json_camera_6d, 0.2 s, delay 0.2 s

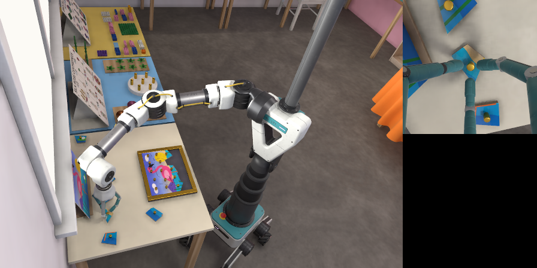R -408 335 1389, -15 68 72, 86 45 -24, 22, tips 0 -17 199, 15 9 200, -15 9 199. Base. Camera 1328, 16 -68 -72
{"arm": {"position": [-0.408, 0.335, 1.389], "rotation": [0.480, -0.586, 0.653, 0.864, 0.445, -0.235], "gripper": 0.022, "thumb": [0.000, -0.017, 0.199], "index": [0.015, 0.009, 0.200], "middle": [-0.015, 0.009, 0.199]}, "base": [0.000, 0.000, 0.000]}

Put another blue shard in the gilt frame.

{"arm": {"position": [-0.410, 0.344, 1.400], "rotation": [0.480, -0.586, 0.653, 0.864, 0.446, -0.235], "gripper": 0.021, "thumb": [0.000, -0.017, 0.199], "index": [0.014, 0.008, 0.200], "middle": [-0.014, 0.008, 0.199]}, "base": [0.000, 0.000, 0.000]}
